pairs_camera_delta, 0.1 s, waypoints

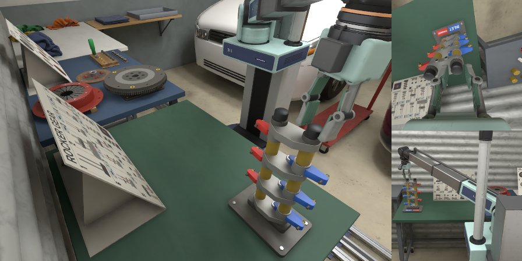R 194 -11 348, -8 82 57, 38 55 -74, 35. Camera 1264, -2 -80 -60

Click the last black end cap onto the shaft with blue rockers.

position x=+2 y=-27 z=-18 rotation rx=-0.5 ry=+0.0 rz=-0.1 grip=+40
